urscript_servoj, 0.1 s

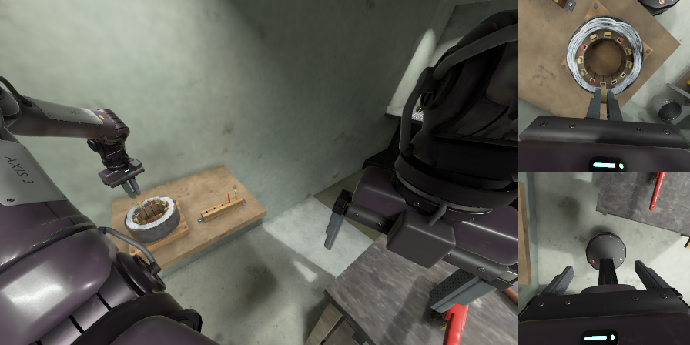R joints 163 15 -108 111 -62 66 -168, 308 4 377, 0 0 -100, 0 -100 0, 110. L joints 7 130 -55 82 -49 45 -2, 225 712 173, 0 0 -100, -98 -20 0, 10. Torso joints 691. Base. Camera 123 57 600, 65 50 -57, 61 -79 0
servoj([2.8502, 0.2672, -1.8837, 1.9387, -1.0742, 1.1591, -2.9311]) # right
rq_move(0) # right
servoj([0.1178, 2.2722, -0.9601, 1.4318, -0.8559, 0.7898, -0.0370]) # left
rq_move(232) # left
set_torso([0.691])
set_base([0.000, 0.000, 0.0000])

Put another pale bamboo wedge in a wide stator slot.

servoj([2.8501, 0.2658, -1.8839, 1.9375, -1.0741, 1.1594, -2.9312]) # right
servoj([0.1131, 2.2652, -0.9574, 1.4258, -0.8547, 0.7886, -0.0356]) # left
rq_move(255) # left
set_base([0.000, 0.000, 0.0001])
